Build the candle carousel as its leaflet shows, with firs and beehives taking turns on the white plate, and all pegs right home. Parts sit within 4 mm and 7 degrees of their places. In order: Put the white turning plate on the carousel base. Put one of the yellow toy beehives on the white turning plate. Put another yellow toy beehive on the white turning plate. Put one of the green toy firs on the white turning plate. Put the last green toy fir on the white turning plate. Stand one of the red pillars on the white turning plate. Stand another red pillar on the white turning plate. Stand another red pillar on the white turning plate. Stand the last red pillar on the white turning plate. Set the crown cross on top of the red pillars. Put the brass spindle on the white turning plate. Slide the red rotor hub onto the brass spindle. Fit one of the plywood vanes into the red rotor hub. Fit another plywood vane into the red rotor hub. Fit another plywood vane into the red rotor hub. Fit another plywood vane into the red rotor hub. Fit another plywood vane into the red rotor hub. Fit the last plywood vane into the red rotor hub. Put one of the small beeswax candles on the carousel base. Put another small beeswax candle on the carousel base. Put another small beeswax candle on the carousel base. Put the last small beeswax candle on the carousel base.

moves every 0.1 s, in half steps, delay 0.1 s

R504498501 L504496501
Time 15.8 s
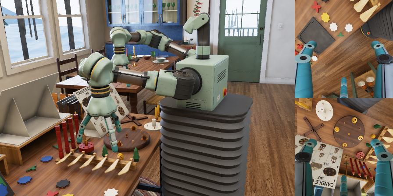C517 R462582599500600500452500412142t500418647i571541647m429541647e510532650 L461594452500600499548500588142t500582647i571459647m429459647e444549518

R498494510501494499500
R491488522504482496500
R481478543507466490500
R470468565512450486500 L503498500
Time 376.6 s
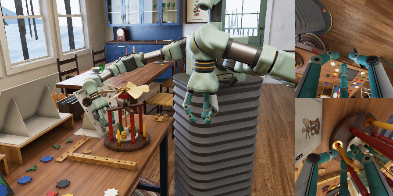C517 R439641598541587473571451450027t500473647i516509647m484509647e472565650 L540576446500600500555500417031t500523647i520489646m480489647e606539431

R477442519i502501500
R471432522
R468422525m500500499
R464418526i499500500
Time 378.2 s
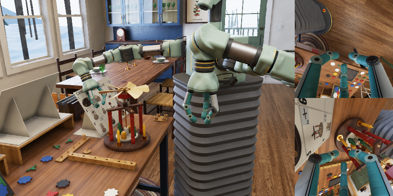C517 R428616606541587473571451450030t500477647i520512647m480512646e469551647 L540576446500600500555500417031t500523647i520489646m480489647e606539431

hold
hold
hold
hold
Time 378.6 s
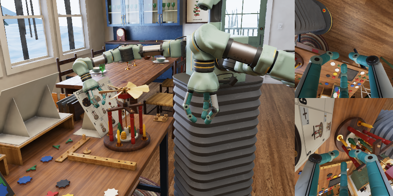C517 R428616606541587473571451450030t500477647i520512647m480512646e469551647 L540576446500600500555500417031t500523647i520489646m480489647e606539431

done
